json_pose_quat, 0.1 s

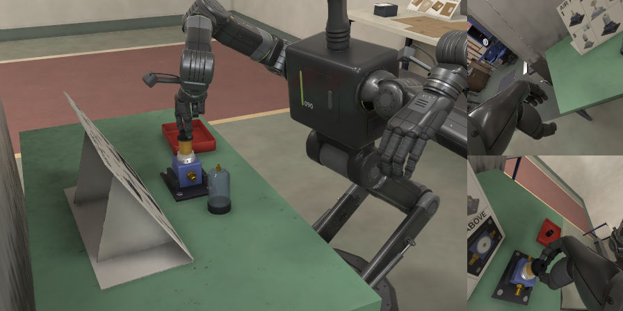R 496 -66 156, 0 -1 -100, -34 -94 0, 18, tips 10 30 124, 24 64 125, 6 62 124, -10 43 56, -22 42 51. L 350 458 242, 0 0 -100, -100 0 0, 52, tips 15 -13 124, 21 -80 125, 4 -80 125, -12 -81 122, -28 -83 109. Base. Camera 1033 918 652, -51 -73 -45, -82 57 0
{"right": {"position": [0.496, -0.066, 0.156], "rotation": [0.003, 0.985, -0.174, 0.001], "gripper": 0.018, "thumb": [0.010, 0.030, 0.124], "index": [0.024, 0.064, 0.125], "middle": [0.006, 0.062, 0.124], "ring": [-0.010, 0.043, 0.056], "little": [-0.022, 0.042, 0.051]}, "left": {"position": [0.350, 0.458, 0.242], "rotation": [0.001, 0.707, -0.707, 0.000], "gripper": 0.052, "thumb": [0.015, -0.013, 0.124], "index": [0.021, -0.080, 0.125], "middle": [0.004, -0.080, 0.125], "ring": [-0.012, -0.081, 0.122], "little": [-0.028, -0.083, 0.109]}, "base": [0.000, 0.000, 0.000]}

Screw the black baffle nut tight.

{"right": {"position": [0.497, -0.068, 0.156], "rotation": [0.001, 0.984, -0.176, 0.001], "gripper": 0.004, "thumb": [0.019, 0.041, 0.121], "index": [0.023, 0.058, 0.123], "middle": [0.006, 0.060, 0.123], "little": [-0.021, 0.042, 0.051]}, "left": {"ring": [-0.012, -0.080, 0.122]}}
